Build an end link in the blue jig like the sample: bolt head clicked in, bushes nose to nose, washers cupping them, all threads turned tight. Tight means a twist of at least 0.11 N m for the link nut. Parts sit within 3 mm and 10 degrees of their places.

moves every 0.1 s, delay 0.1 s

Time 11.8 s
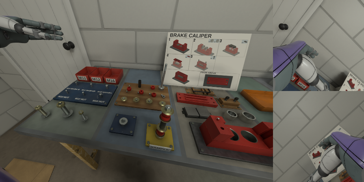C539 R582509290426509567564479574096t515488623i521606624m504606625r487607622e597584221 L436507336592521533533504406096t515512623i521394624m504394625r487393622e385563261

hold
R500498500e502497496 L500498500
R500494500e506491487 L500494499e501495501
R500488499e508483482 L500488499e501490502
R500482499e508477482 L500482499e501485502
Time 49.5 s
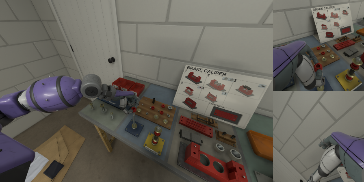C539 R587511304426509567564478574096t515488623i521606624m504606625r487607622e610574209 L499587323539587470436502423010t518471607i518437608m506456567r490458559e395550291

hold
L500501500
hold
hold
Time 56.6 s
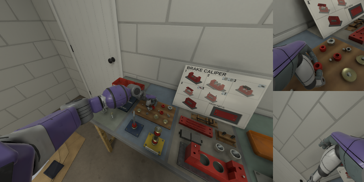C539 R587512304426509567564479574096t515488623i521606624m504606625r487607622e609574209 L533623358525593475424503435009t518471606i518437608m506456566r490458558e444571310

L496457497500499500500m500499498r500499498e485481507
L494452495500498500500e482478507
L491451492499497500500
L484456486499497500500
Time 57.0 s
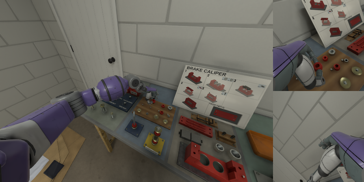C539 R587512304426509567564478574096t515488623i521606624m504606625r487607622e609574209 L531605357525594475425503434010t518471607i518437608m506455563r490457556e438564313

L477462481500497500500
L470473475500496500500
L465482470499496500500
L463491467499496500500
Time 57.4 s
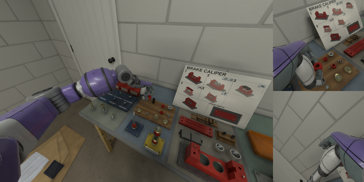C539 R587512304426509567564478574096t515488623i521606624m504606625r487607622e609574209 L520590348527594477429503429010t518471607i518437608m506455563r490457556e424558311

L461492467499496500500
L461493467499496500500
L462493468499497500500
L469495473499498500500
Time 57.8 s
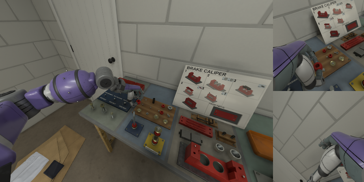C539 R587512304426509567564478574096t515488623i521606624m504606625r487607622e609574209 L503587334529593479434503425010t518471607i518437608m506455563r490457556e405553301

L478497481499498500500
L488498490
hold
hold
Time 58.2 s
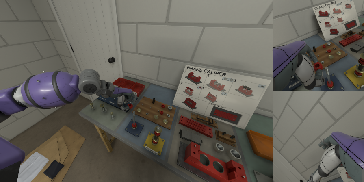C539 R587512304426509567564478574096t515488623i521606624m504606625r487607622e609574210 L495585327529593479436503423010t518471607i518437608m506455563r490457556e394546292

hold
hold
hold
L504501497
L509502493e504501505
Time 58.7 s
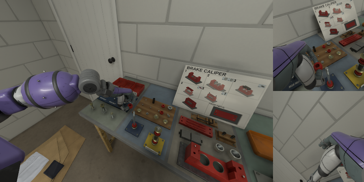C539 R587512304426509567564478574096t515488623i521606624m504606625r487607622e609574209 L495585327529593479436502423010t518471607i518437608m506455563r490457556e394546292

L511503492
L509503493
L505504495
L502505497
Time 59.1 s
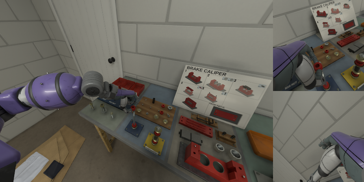C539 R587511304426509567564479574096t515488623i521606624m504606625r487607622e609574209 L498586324529593479436503423010t518471607i518437608m506455563r490457556e396547294

L501506499
L501505500
L500503500
hold
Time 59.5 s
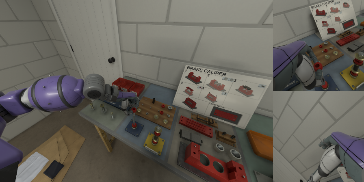C539 R587511304426509567564478574096t515488623i521606624m504606625r487607622e610574209 L499588323529593479436502423010t518471607i518437608m506455563r490457556e397549294

hold
L500500500
L500502500
L500510500t500497498i501505498
L500519500i501504498m500500501r500500501
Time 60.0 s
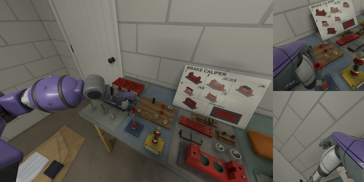C539 R587511304426509567564478574096t515488623i521606624m504606625r487607622e610574209 L499589323529593479436503423010t518471607i518437608m506455563r490457556e396549294

L500527501t499498499m500500502r500501501
L500531501i500504499r500501502
L500532500m500501502
L500533500t500499499r500500502
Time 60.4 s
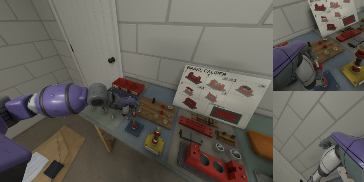C539 R587511304426509567564479574096t515488623i521606624m504606625r487607622e610574209 L499599323529593479436502423010t517470607i518437608m506455565r490458557e397553293

L500532500m500501502
L500529500
L500522500r500501501
L500514500i501503499
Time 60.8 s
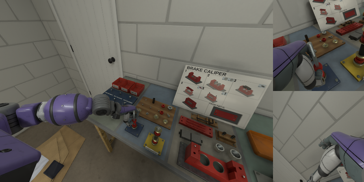C539 R587511304426509567564479574096t515488623i521606624m504606625r487607622e610574209 L499613323529593478436502423009t518471607i518437608m506456567r490458559e398558291

L499507500t500499500i500501500r500499500
Lt500501500i500499500r500499499
Lt500502500i500499500
Lt500502500i500498500
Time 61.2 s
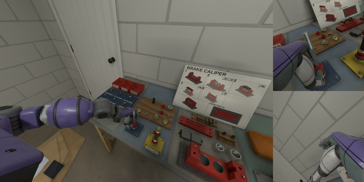C539 R587511304426509567564478574096t515488623i521606624m504606625r487607622e610574209 L499617323529593479436502423010t518471607i517436609m506456567r490458559e399560291

Lt500503500i500498499
Li499497500
Li500498500m500500503r500501503
Li500499500m500500505r500501505
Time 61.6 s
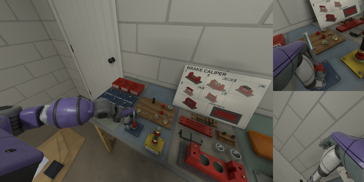C539 R587511304426509567564478574096t515488623i521606624m504606625r487607622e610574209 L499617323529593479436503423015t518474607i517433608m506456567r490458559e399560291

Lt499499500i500500499m500500505r500501505
Lm500500504r500501504
hold
hold
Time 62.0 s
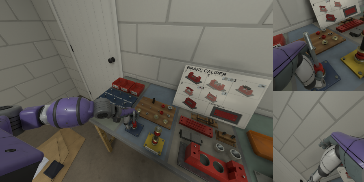C539 R587511304426509567564479574096t515488623i521606624m504606625r487607622e610574209 L499617324529593479436503423014t517474607i517432608m506457574r490460565e399560291

L495495504499500499500t500502500i500498500
L489490510497500496500t500503500i500497500
L484487520494500493500t500506500i500495500
L485488529492500491500
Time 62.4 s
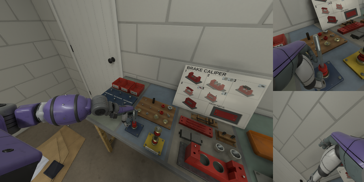C539 R587511304426509567564478574096t515488623i521606624m504606625r487607622e610574209 L496614326533591475436502423018t517476607i517430608m506457574r490460566e397557291

L496493539495500493500
L509500546e522510520
L516504549e531514525
L516505548500500500500i499500500e534514524
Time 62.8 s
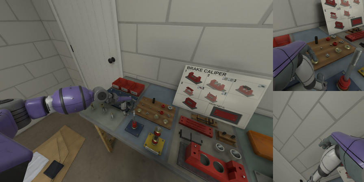C539 R587511304426509567564479574096t515488623i521606624m504606625r487607622e610574209 L497612344540587470436503423023t517480607i517427608m506457574r490460566e401556295

L513505538
L510503529
L505502516
hold
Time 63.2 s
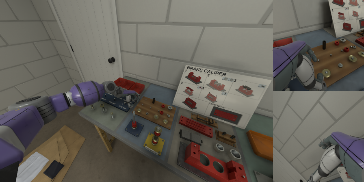C539 R587511304426509567564479574096t515488623i521606624m504606625r487607622e610574209 L502613359540587469436502423023t517480607i516427608m506457574r490460566e414561303

hold
hold
hold
L506507495
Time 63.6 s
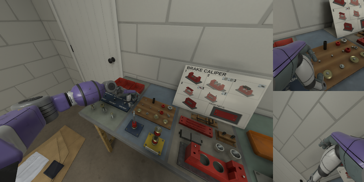C539 R587511304426509567564478574096t515488623i521606624m504606625r487607622e610574209 L502613359540587470436502423023t517480607i516427608m506457574r490460566e415562304

L512514490
L514519488
L512519491
L508520494
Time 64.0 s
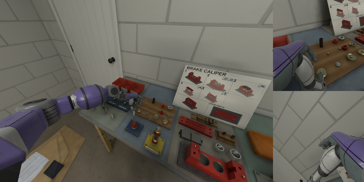C539 R587511304426509567564479574096t515488623i521606624m504606625r487607622e609574209 L507619356540587470436502423023t517480607i516427608m506457574r490460566e416564303

L504518497
L501510499
hold
hold
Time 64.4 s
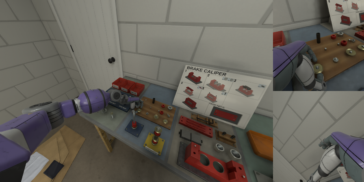C539 R587511304426509567564478574096t515488623i521606624m504606625r487607622e610574209 L508625354540587470436502423023t517480607i516427608m506457574r490460566e419568303

L500500500t500497500i500503500
Lt500495500i501505500
Lt500495500i501505500
Li500505500
Lt500498500i500505500
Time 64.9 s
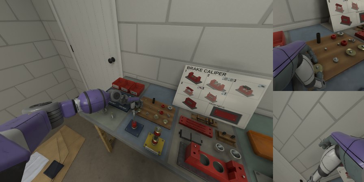C539 R587511304426509567564478574096t515488623i521606624m504606625r487607622e609574209 L508625354540587470436502423016t517475607i517432608m506457574r490460566e419568303

Lt500498500i500505500
Lt500501499i500501499
Li500501499m500500499r500500499
Lt500500499m500500498r500500498
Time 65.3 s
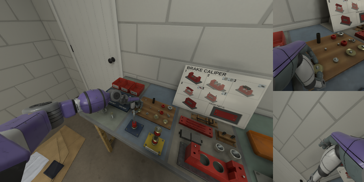C539 R587511304426509567564478574096t515488623i521606624m504606625r487607622e610574209 L508625354540587470436502423015t517476607i517434608m506457574r490460566e419568303

Lt500498500i500503500m500500497
Lr500500498
hold
Lm500500499
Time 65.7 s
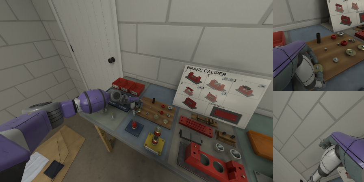C539 R587511304426509567564478574096t515488623i521606624m504606625r487607622e610574209 L508625354540587470436502423015t517475607i517434609m506457571r490460563e419568303

L500499500t500497499i501504498
L500493500t500495498i501506497m500500498r500499498
L500485500m500500497r500500497
L500475499m500500497r500500497
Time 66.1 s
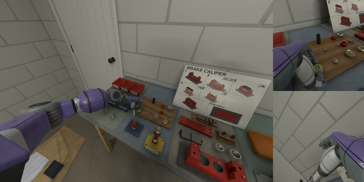C539 R587511304426509567564479574096t515488623i521606624m504606625r487607622e609574209 L508623354540587470436502423014t517475607i517434609m506457569r490459562e418567303

L499466497m500500497r500500497e489482503
L496456492
L493452485m500500497r500499498
L488456474
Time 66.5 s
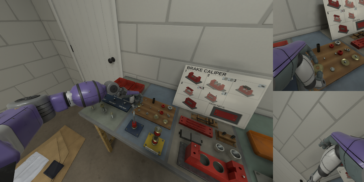C539 R587511304426509567564479574096t515488623i521606624m504606625r487607622e609574209 L507607352540587470436503423014t517475607i517434609m506457566r490459558e413560304

L483464463
L481469458m500499499r500499498
L481474458
L484478464
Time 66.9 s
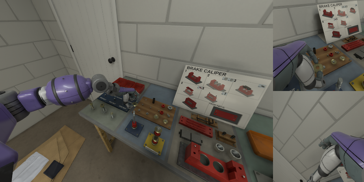C539 R587511304426509567564478574096t515488623i521606624m504606625r487607622e610574209 L500592337540587471436503423014t518474607i517434609m506456564r490458556e400551297

L488483472
L494492485
hold
hold
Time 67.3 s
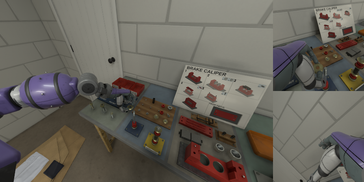C539 R587511304426509567564478574096t515488623i521606624m504606625r487607622e610574210 L495586327540587470436503423015t518474607i517434609m506456563r490457556e392544290

L500500501
L500500500
L504502497501500501500
L509503493502500502500
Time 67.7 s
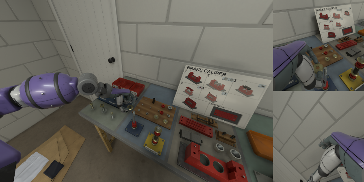C539 R587511304426509567564478574096t515488623i521606624m504606625r487607622e610574209 L495586327539587470436503423015t518474607i517434609m506456563r490457556e392544290

L511504492502500503500
L510504493502500503500
L506504496502500502500
L502504498
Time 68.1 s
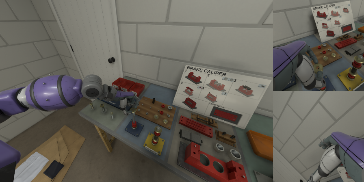C539 R587511304426509567564479574096t515488623i521606624m504606625r487607622e609574209 L499588324536589473436502423015t518474607i517434609m506456563r490457556e394546292

L501505499
L500505500
L500503500
hold
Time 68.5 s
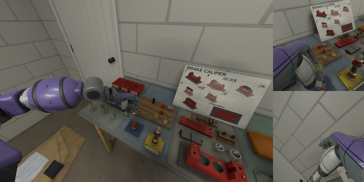C539 R587511304426509567564478574096t515488623i521606624m504606625r487607622e610574209 L499590323536589473436503423015t518474607i517434609m506456563r490457556e395547292

hold
L500512500t499497498e500500500
L500523500i501505497r500500501
L500530500m500500501r500500502
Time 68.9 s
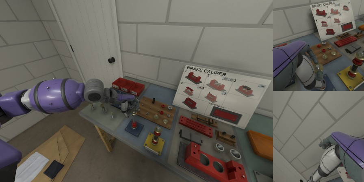C539 R587511304426509567564478574096t515488623i521606624m504606625r487607622e610574210 L499594324536589473436503423015t518474607i517434609m506456563r490457556e395548293

L500535500t499498498m500500502
L500535500i501505498r500501502
L500533500m500500502r500501502
L500525500
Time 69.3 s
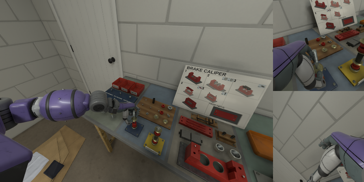C539 R587512304426509567564479574096t515488623i521606624m504606625r487607622e609574209 L500608323536589473436503423015t517474607i517434608m506456565r490458558e396553292

L500517500t499499499i501504498
L500508500i500501500r500500499
Lt500501500i500499500m500500499
Li500498500
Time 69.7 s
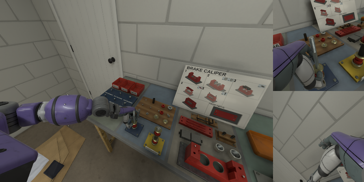C539 R587512304426509567564478574096t515488623i521606624m504606625r487607622e609574209 L500614323536589473436503423015t517474607i517434608m506456566r490458559e398556292

Lt500503500i500497500
Li500496500m500500502r500500502
Lt500501500m500501505r500501505
Lm500500506r500501506
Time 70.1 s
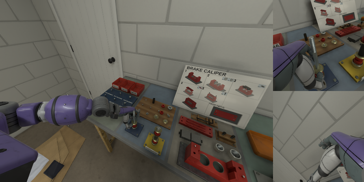C539 R587512304426509567564478574096t515488623i521606624m504606625r487607622e609574209 L500614323536589473436503423020t517477607i517430608m506456568r490459560e398556292

Lm500500505r500501505
Li499501499m500500504
Lr500500502
hold
hold
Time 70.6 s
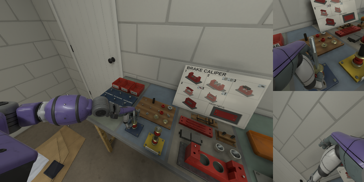C539 R587512304426509567564479574096t515488623i521606624m504606625r487607622e609574209 L500614323536589473436503423019t517477607i517430608m506456574r490460566e398556292

L493494506499500499500t499502500i499497500
L487488513498500498500t500497499i500503500
L490486525498500497500t500498499i500502499
L499488536497500496500t500497499i500503499m500500498r500500498
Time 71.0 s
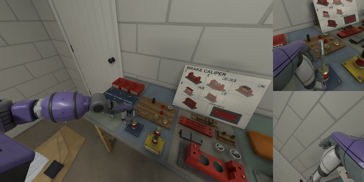C539 R587512304426509567564478574096t515488623i521606624m504606625r487607622e609574210 L496611327538588472436503423018t517476606i517430608m506456574r490460566e396553291

L514493543497500497500t500497500i500502500m500500501r500501500
L528500544498500498500t500499500m499500500r500500499e534514528
L534503544i500501501m500500501r500500501
L534503543500500499500i500501500
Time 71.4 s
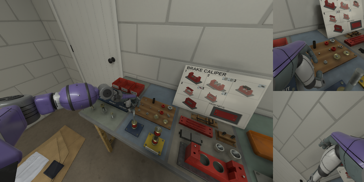C539 R587512304426509567564479574096t515488623i521606624m504606625r487607622e609574209 L504609345541585468436502423014t517474606i517433607m506456574r490460565e405556299

L533503543t500499500i500502499m500500498r500500499
L534503544500499499500t500499500i500501500m500500501r500500501
L534503545500499499500t500498500i500502500m500500499r500500499
L533504543500499499500t500500501i500499501m500500501r500500501
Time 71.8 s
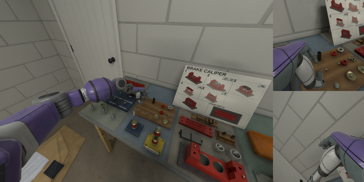C539 R587511304426509567564478574096t515488623i521606624m504606625r487607622e610574209 L519610364542584467436502423013t517473606i517434607m506457573r490460566e426562310

L527503536m500500501
L521502527500499500500i500499500
L511502514
hold
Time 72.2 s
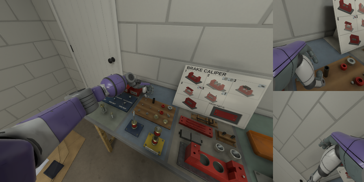C539 R587511304426509567564479574096t515488623i521606624m504606625r487607622e609574209 L530611377543584466436502423013t517473607i517433608m506457574r490460566e449562315

hold
hold
hold
hold
L507505495
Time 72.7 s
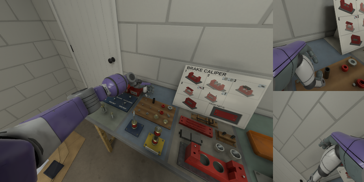C539 R587511304426509567564478574096t515488623i521606624m504606625r487607622e610574209 L530611378543584467436503423013t517473607i517433608m506457574r490460566e452562315

L513511490
L514515489
L511517491e506506498
L507517494e507505498
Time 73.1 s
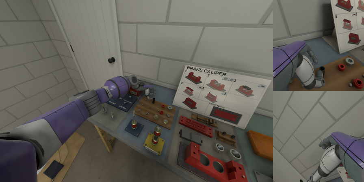C539 R587511304426509567564479574096t515488623i521606624m504606625r487607622e609574209 L534615374543584467436502423013t517473607i517433608m506457574r490460566e453564314

L504515497e507505498
L502510499
hold
L500500500
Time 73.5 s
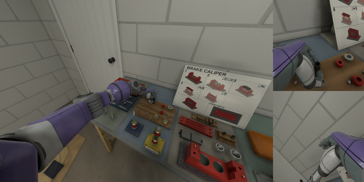C539 R587512304426509567564479574096t515488623i521606624m504606625r487607622e609574209 L537621373543584467436502423013t517473607i517433608m506457574r490460566e455566313

Lt500497499i500503500
Lt500495499i500505500
hold
Li501505500
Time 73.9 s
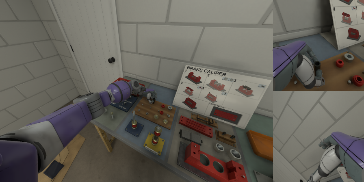C539 R587511304426509567564478574096t515488623i521606624m504606625r487607622e610574209 L537621373543584467436503423008t517470606i518437608m506457574r490460566e456566313

Li501505500
Lt501498500i501505500
Lt501501500i500501499
Lt501499499i500502498m500500497r500500498
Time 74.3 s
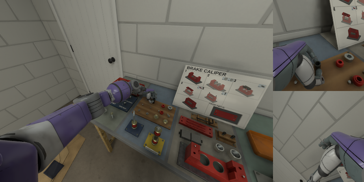C539 R587511304426509567564478574096t515488623i521606624m504606625r487607622e610574209 L537621373543584467436503423005t517469607i519441608m506457574r490460566e455566313

Lr500500497
Lt500496499i500503499m500500497r500500497
Lm500500497r500500497
Lm500500497r500500497
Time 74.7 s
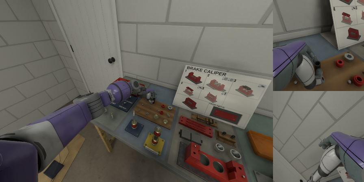C539 R587511304426509567564478574096t515488623i521606624m504606625r487607622e610574209 L537621373543584467436503423004t518468606i518441608m506457570r490460563e455566313

Lm500500497
L500499500t500497498i501504498m500500497r500499498
L500493500t500496498i501505498m500500497r500499498
L499486500i501506498m500500497r500499498
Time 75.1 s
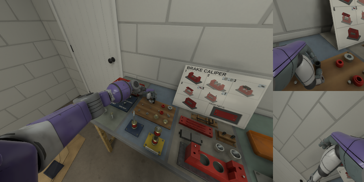C539 R587511304426509567564479574096t515488623i521606624m504606625r487607622e609574209 L537621373543584467436502423004t518467606i518441608m506456567r490459560e455566313

L496477496t500496498m500499498r500499498
L490472491m500499498r500499498
L480470481
L470473470m500499498r500499498
